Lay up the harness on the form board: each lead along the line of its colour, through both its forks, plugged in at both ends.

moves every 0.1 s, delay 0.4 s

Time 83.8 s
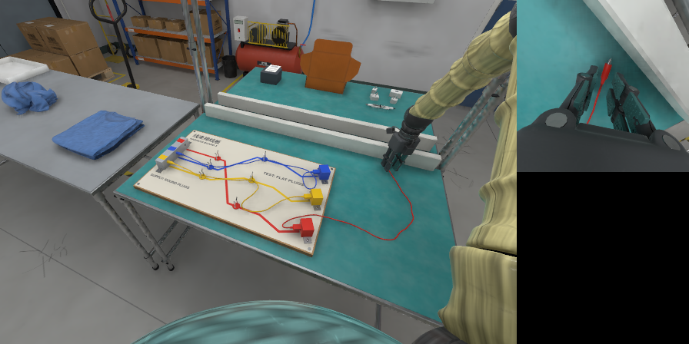C544 R640663423500600500600500508026e609516349

hold
hold
R499499500
hold
hold
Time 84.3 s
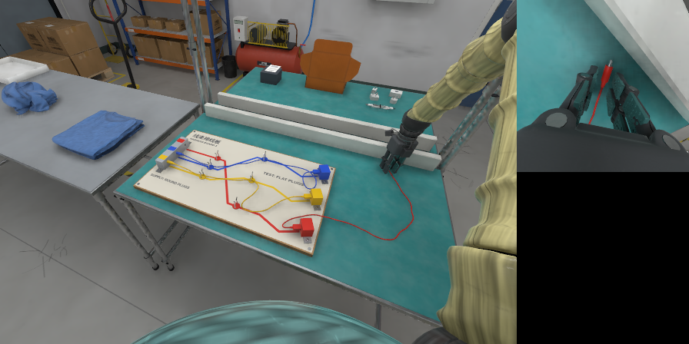C544 R640665423500600500600500508021e609516350

hold
R499491499
R499479499
R497462498501499500500
R491453493501497500500e493465480
R475462481502493499500e489460477
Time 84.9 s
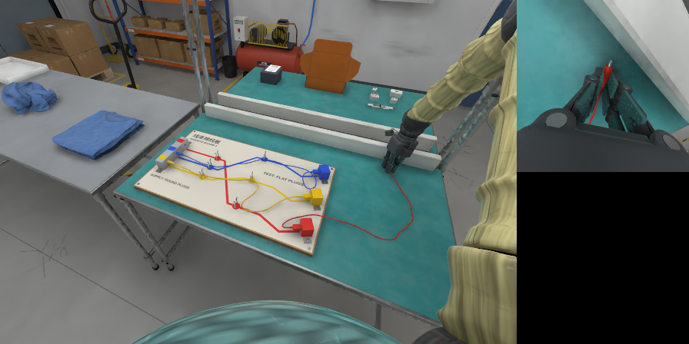C544 R639665423500600500600500508010e609515349

R460478470504488497500e484459477
R452488465505486497500e480462478
R449492463505485497500e478467480
R449495462504485497500
R450495463503485498500
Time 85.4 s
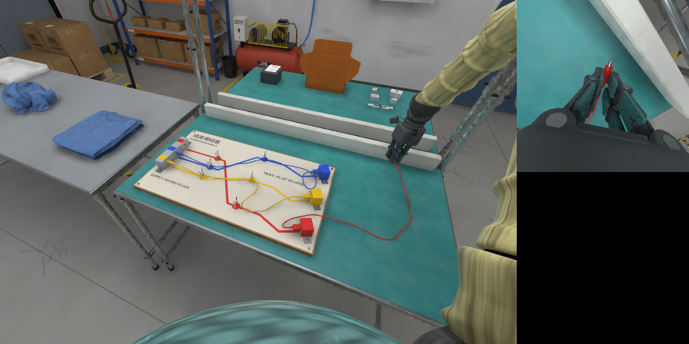C544 R634647420500600503599499514010e606501341

R450497463502485498500
R450498463501485498500
R450499463500485499500
R449500463498485499500e474486492
R450502462497485499500
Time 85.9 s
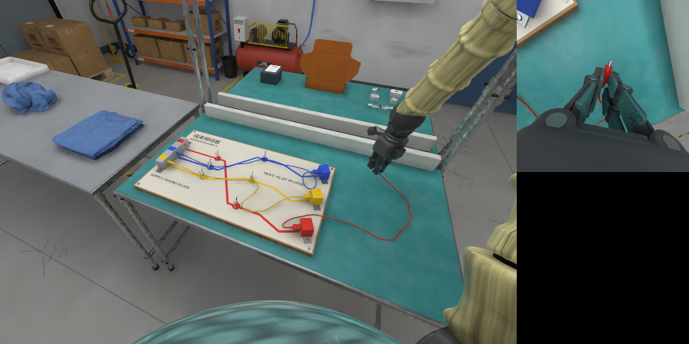C544 R605643398504599514590490543010e589480330

R450503463497485500500
R448503465496485501500
R447503467496485501500
R444504475497485501500
R440504483498484501500
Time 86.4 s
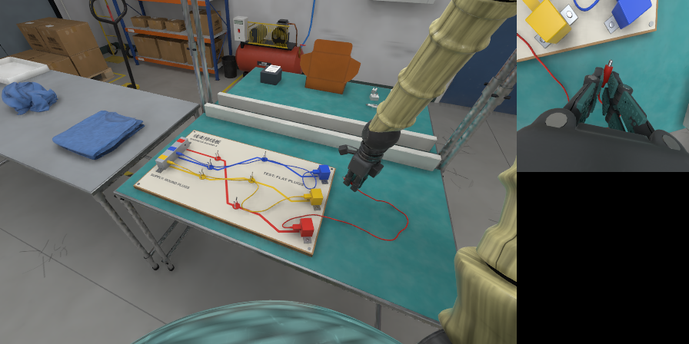C544 R577643377503599514573488567010e571473326

R438505493498484500500
R438505501499485501500e466506505
R437505505500485501500e471507505
R438504507500485501500e471508505
R440503509500486501500e472508504
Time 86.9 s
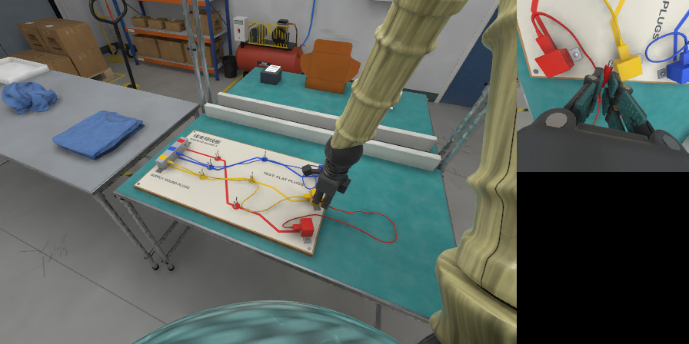C544 R547645363500600509551492586010e549472326

R441501512500486501500
R444501514500487501500
R446500514501489501500
R450499511502493502500
R452499507502497502500
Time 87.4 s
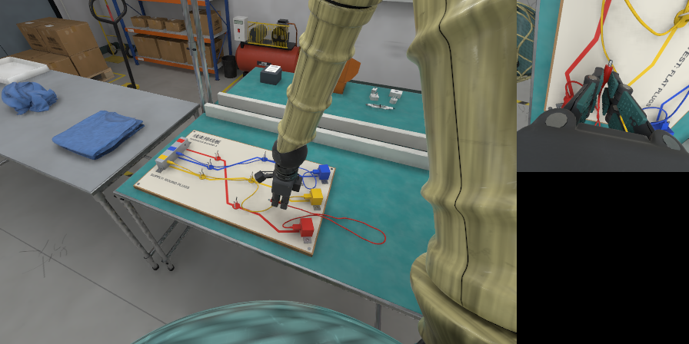C544 R514647366498600508525492597010e531476327

R454499506502499503500e479506499
R457500506502500503500e481507499
R464505505502500502500e480509501
R472511503501500502500e480512503
R481517502e482515507
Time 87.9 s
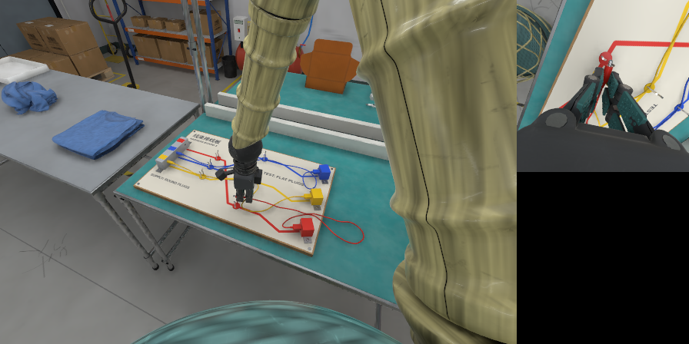C544 R489647371496599510511491599010e519479327

R488520504501502501500e485517509
R492514518501510503500e491515510
R493505533501519504500e495513511
R493496546501526506500
R493492552501530507500
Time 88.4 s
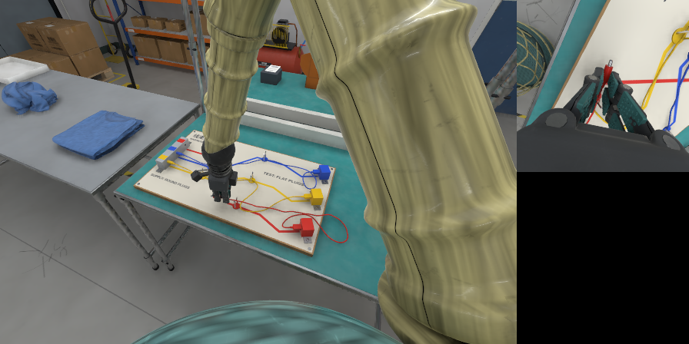C544 R471653373492599512512489599010e507487329

R494490554501531507500
R493490554502532508500e489511503
R494489554502532508500e484513501
R493489554501529508500e484514503
R490489552502522507500e490516508
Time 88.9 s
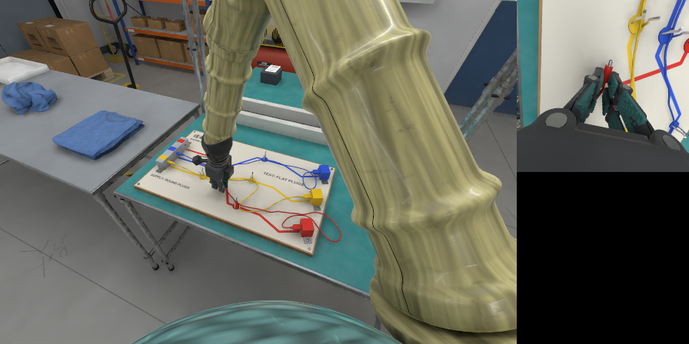C544 R467655392490598516548491587010e506493334

R487490549503514505500e493517510
R486493545503506503500e494520512
R485495543e494522513
R485501538502500501500e491525512
R487507533e490527511
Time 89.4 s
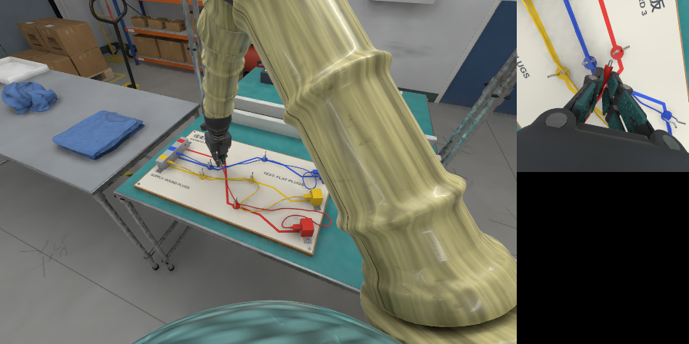C544 R462649422487596524587499549010e500500337

R490514522
R494519512502498500500
R494520506501493498500
R490518502500485494500
R483511497498473490500e501517510
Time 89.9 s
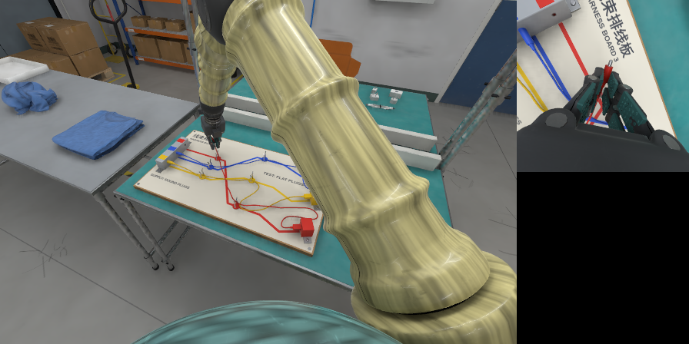C544 R454648444486595527590501544010e496514344

R477504492497464488500e504516512
R475500493495463488500e503519511
R473499496493468490500e498526510
R473498501491481493500
R475497505490494495500
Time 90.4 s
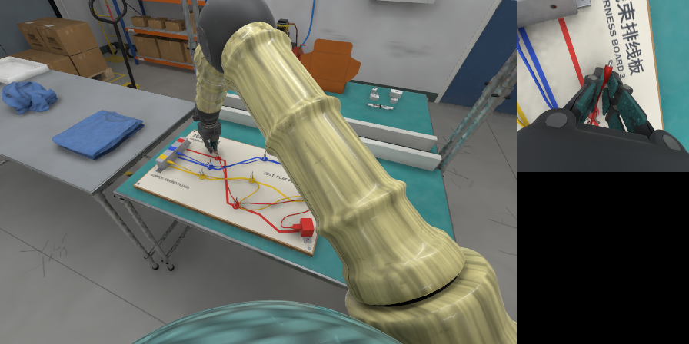C544 R447658447489597522571493570010e495526350

R481496505493499497500
R488498503496500498500
R494499501
hold
hold
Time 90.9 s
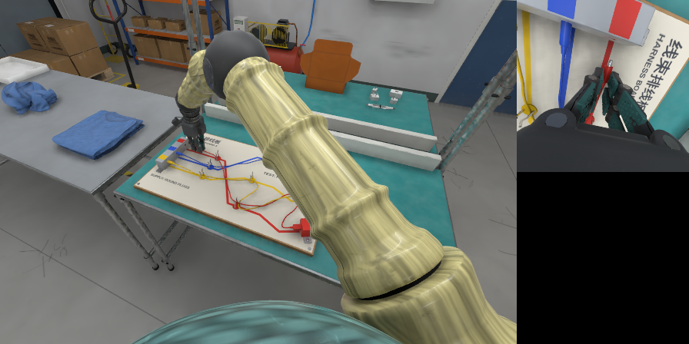C544 R434656447498600503539498592010e491543355

hold
R500499500499500500500
hold
hold
R498500501
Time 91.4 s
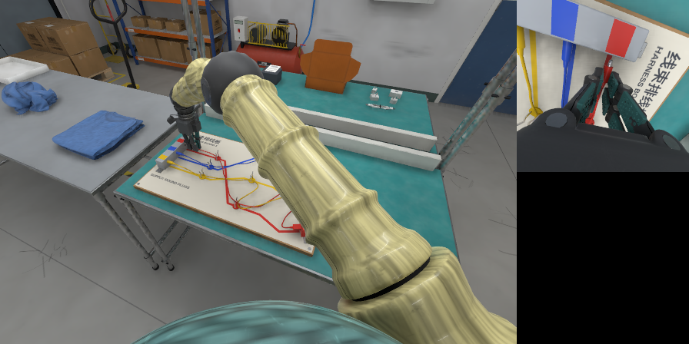C544 R431656447499600501539499592010e490546355

R497500501
R496500501
R496499502
R496499502
R495499502
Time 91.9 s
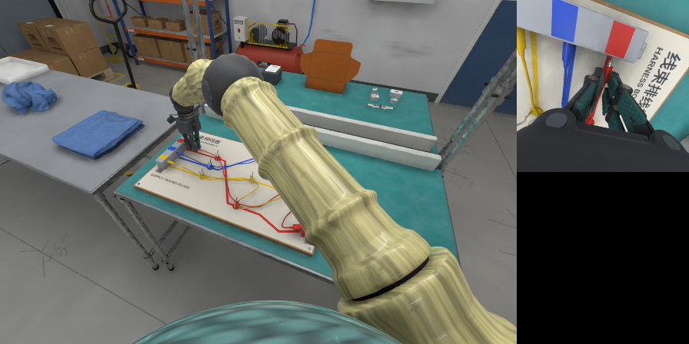C544 R431656448499600500539500592010e490547355

R494500503501500501500
R493500503
R493499504
R493499504
R492500503
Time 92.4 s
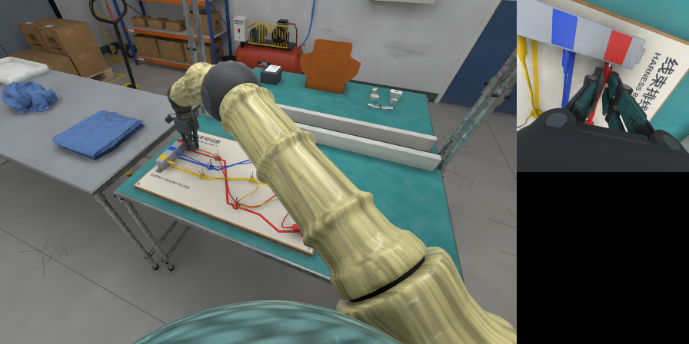C544 R429656448499600500538500592010e489550355

R496500501
R499500500
R501499499
hold
R501499500
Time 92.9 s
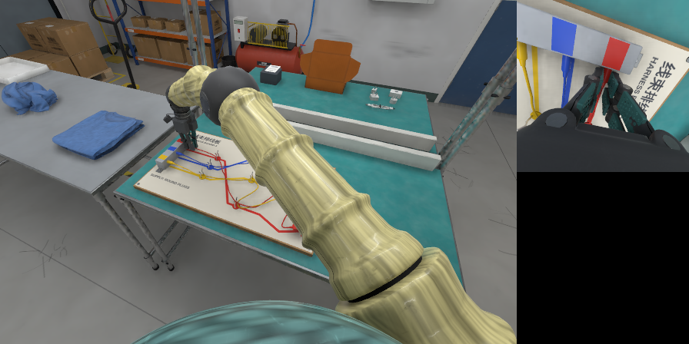C544 R427656449499600500538500592010e488552356

hold
hold
R501499500500500500513
hold
hold
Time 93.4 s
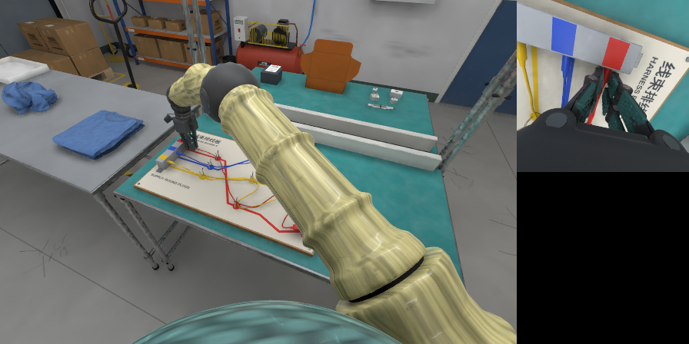C544 R428656449499600501538500592010e489551355

hold
hold
hold
R500491499
R501481498
R508471493503497501500e516460498
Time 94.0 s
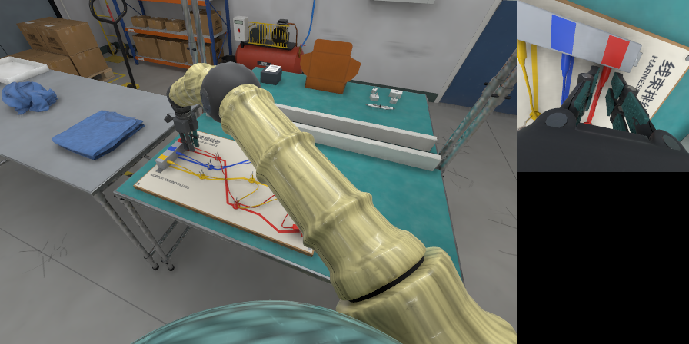C544 R428656449499600501538500592023e489551355

R515465486506493502500e531439498
R522470479508489504500e534432492
R526483473510487504500e530436486
R528492470511486504500
R533493467512484503500
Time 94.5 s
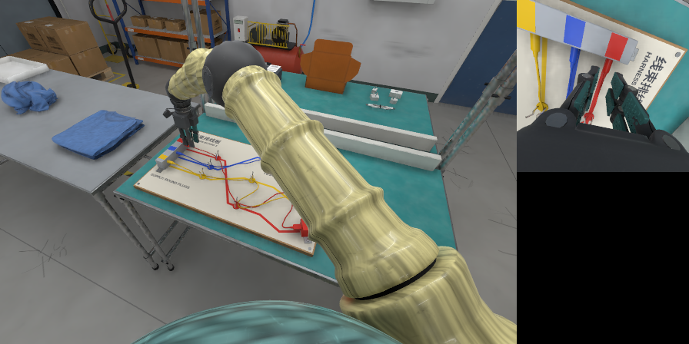C544 R432645446497600505534496594023e496534354

R540493462513482502500
R544493458511481499500
R544496457509480496500
R543500457505480494500
R544502457501481492500
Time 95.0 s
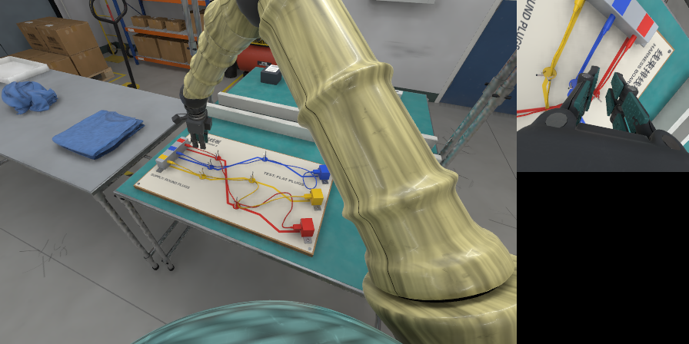C544 R449639429485596525506475597023e511501344

R545504457498481491500
R545505456496480490500
R545507456495480489500
R544508457493481489500e533491500
R539513462493483491500e532498506
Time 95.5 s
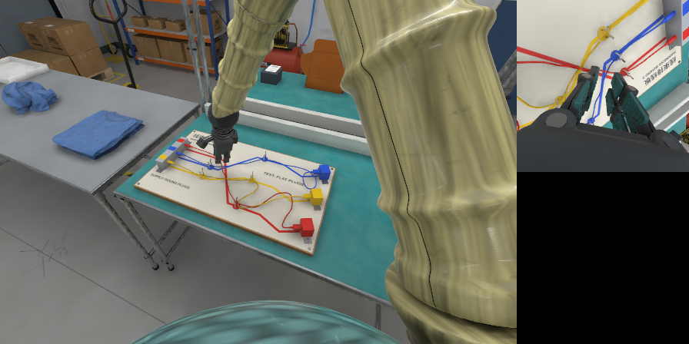C544 R473638405484595528467468589023e523484333

R534517469494485493500
R521519482495490495500
R506516495
R500511501
hold
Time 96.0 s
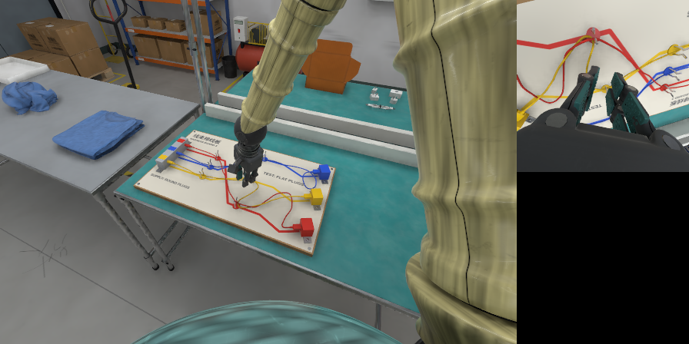C544 R495643383492599515434484574023e537480333

hold
hold
hold
R499504500
R498508500
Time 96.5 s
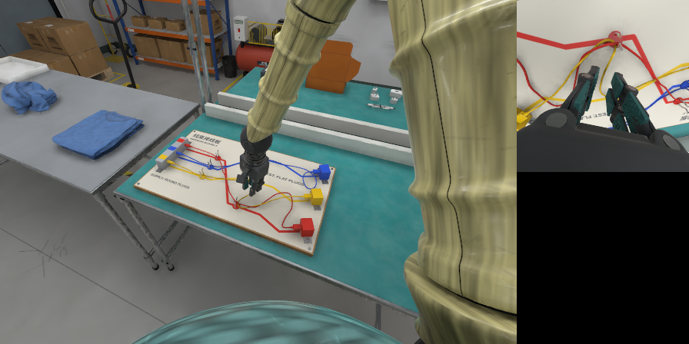C544 R497648382494599512432487572023e537482336

R498514501
R497518501
R497516501
R498510500
R500504499
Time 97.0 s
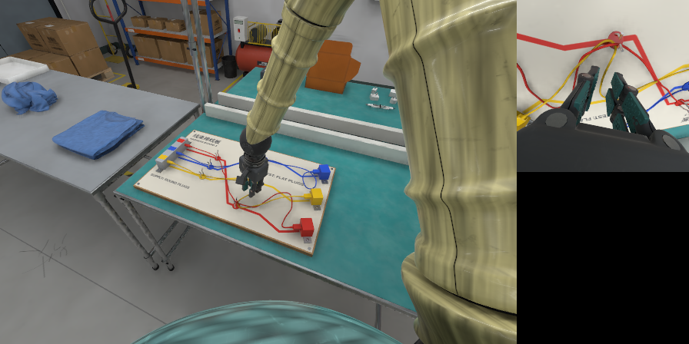C544 R496652382494599512432487572023e534485338

R500501499
hold
R500500500500500500476
hold
hold
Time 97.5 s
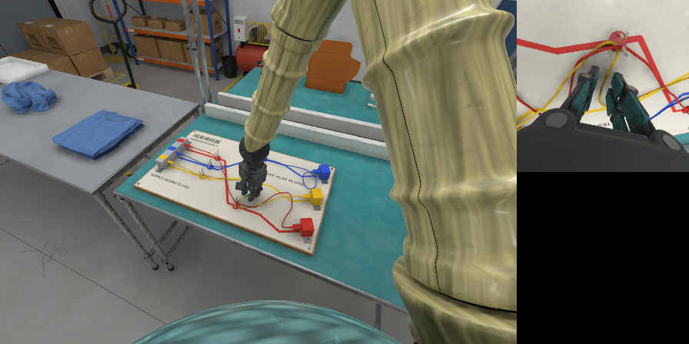C544 R496657382494599512432487572023e530488340

hold
hold
hold
R503500501500497499500
R507501503501493499500
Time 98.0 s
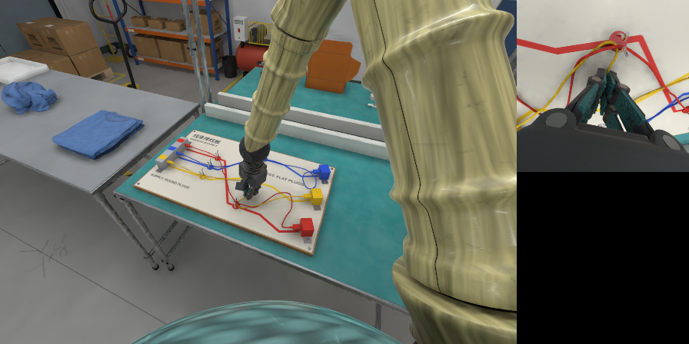C544 R496657382494599512432487572003e530488340

R513503507501487498500
R518504510501482498500
R521504512501479497500e533507513
R521503514502478497500
R518502517502477497500
R515502519502477497500
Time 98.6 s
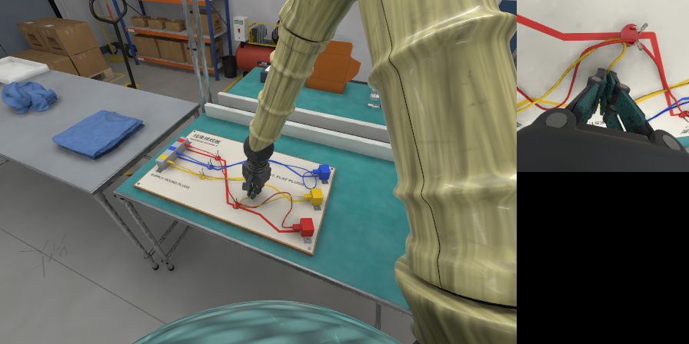C544 R501658385494599512419488558003e537490343

R513502520501478497500
R512501520501479497500
R508500515501484498500e527511507
R505500509502490499500e515507504
R502499504501496499500
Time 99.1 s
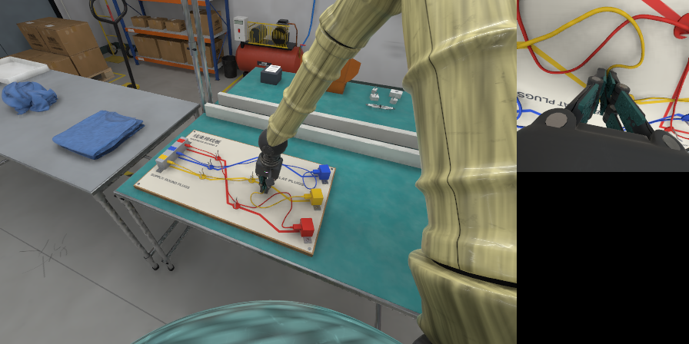C544 R511659394494599512402492518003e557496350

hold
hold
hold
R500500500500500500517
hold
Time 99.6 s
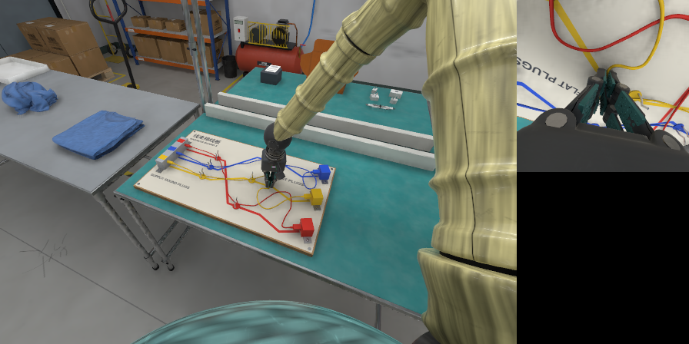C544 R513660399494599512400494501003e566500352

hold
hold
hold
hold
R499492500500500500520
R499482499
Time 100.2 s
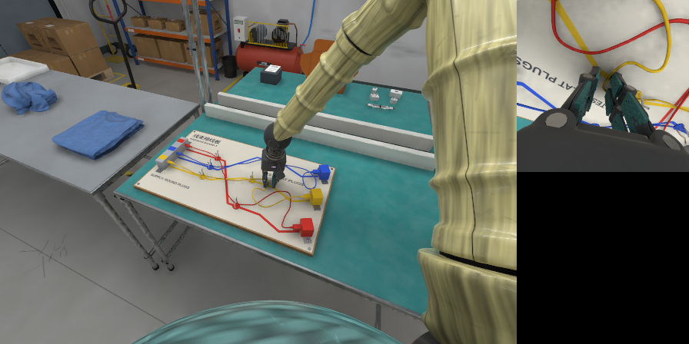C544 R513660399494599512400494501020e566500352

R500468498501500500500
R501456494e521475477
R504452482502500500500e519466468
R508454471504500501500e510459459
R510459463506500501500e501455453
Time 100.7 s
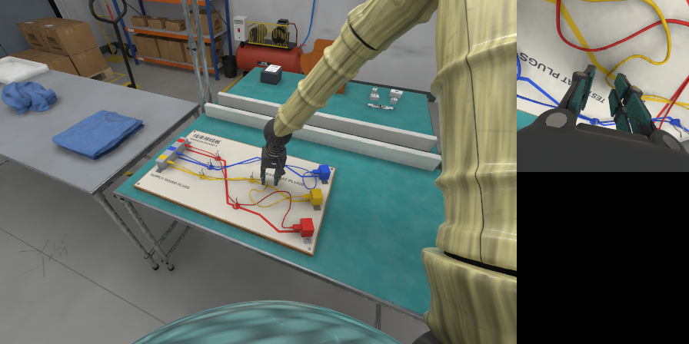C544 R513652399494599513400494501040e569495348

R510462459506500500500e495456449
R511465460505500500500e493459447
R510469463505500500500e495465449
R507477473504500500500e498476462
R505486483502500500500e500487477
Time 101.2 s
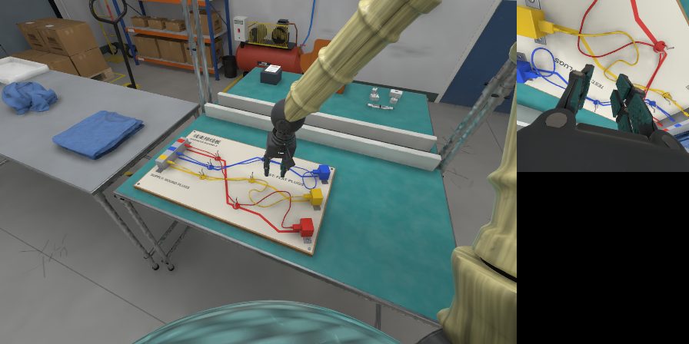C544 R518628383493597521400492501040e573473325

R502495493e502495490
hold
hold
hold
hold
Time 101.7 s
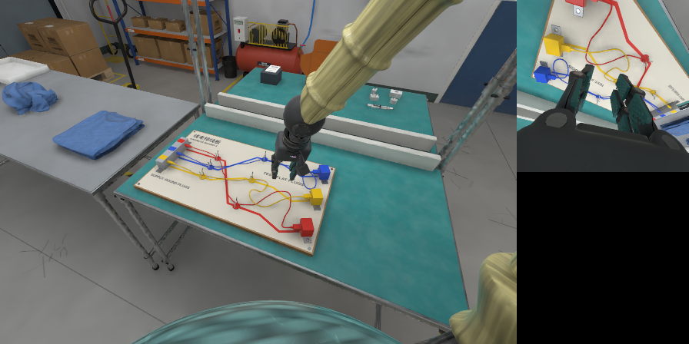C544 R521617371492596528400492500040e570461307

hold
hold
hold
hold
hold
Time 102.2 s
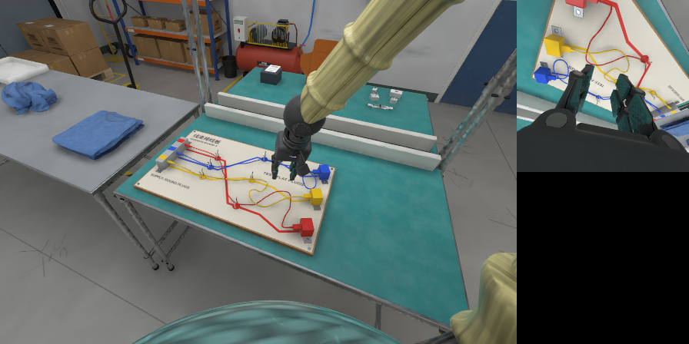C544 R521617371492596527400492500040e571461307

hold
hold
hold
hold
hold
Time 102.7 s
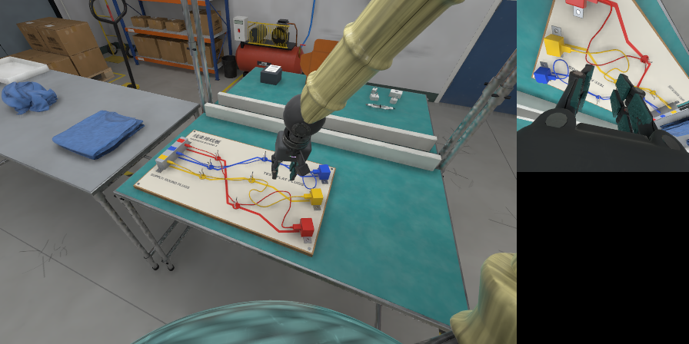C544 R521617371492596527400492500040e571461307

done
